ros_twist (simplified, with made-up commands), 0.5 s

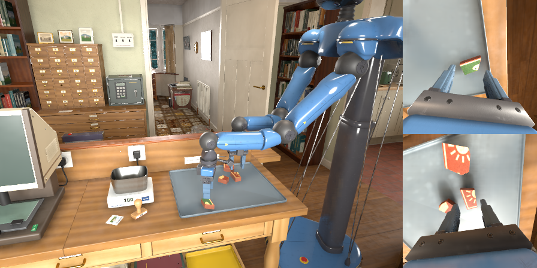R 498 126 77, 0 0 -100, -98 -21 0, 48. L 639 355 76, 0 0 -100, 15 99 0, 66. Base. Camera 637 1232 642, 3 -94 -34, -100 -4 0

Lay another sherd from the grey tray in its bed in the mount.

right_twist: {linear: {x: 0.001, y: 0.001, z: -0.011}, angular: {x: 0.00, y: 0.00, z: 0.00}}
right_gripper: {position: 0.048}
left_twist: {linear: {x: 0.000, y: 0.000, z: 0.000}, angular: {x: 0.00, y: 0.00, z: 0.00}}
left_gripper: {position: 0.066}
cmd_vel: {linear: {x: 0.000, y: 0.000}, angular: {z: 0.000}}
